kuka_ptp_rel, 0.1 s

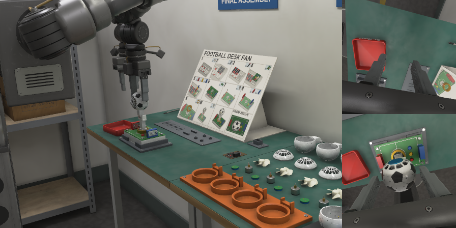R joints 110 -6 -103 114 -68 12 21, 372 28 167, 0 0 -100, 14 -99 0, 74. L joints 112 43 -117 131 -71 5 94, 411 280 152, 0 0 -100, 99 14 0, 46. Torso joints 726. Base. Camera -32 -1339 469, 34 91 -25, 93 -37 -6

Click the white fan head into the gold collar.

R: PTP_REL {A1 1.04, A2 1.33, A3 1.05, A4 1.65, A5 -0.38, A6 0.97, A7 0.54}
L: PTP_REL {A1 0.01, A2 -0.07, A3 0.02, A4 -0.01, A5 -0.01, A6 0.03, A7 0.06}
